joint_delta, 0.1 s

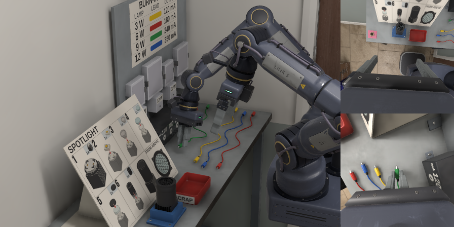R joints 4 49 24 93 -37 43 -35, 513 -49 48, 7 26 -96, 96 -28 0, 12. L joints -42 -41 -18 112 -37 97 15, 236 344 341, 30 -1 -96, 0 -100 1, 110. Torso joints 487. Base. Camera -178 1613 926, 37 -84 -39, -92 -40 -2

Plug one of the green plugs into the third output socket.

R501455453536512459607488 L500501500500500500500500 B500500500
